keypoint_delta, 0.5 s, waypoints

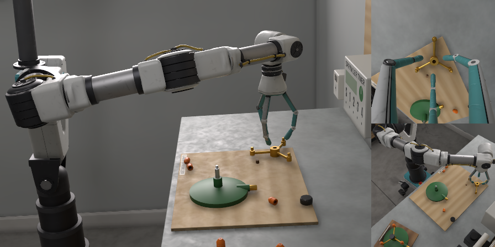R 221 648 1572, 0 100 0, 48 0 -88, 62, tips 0 -38 200, 32 19 200, -32 19 200. Base. Camera 718, -3 35 94, 100 8 0

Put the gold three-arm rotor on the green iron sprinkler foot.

R500514498507500489495500510t500507500i494496500m505497500 B500500500
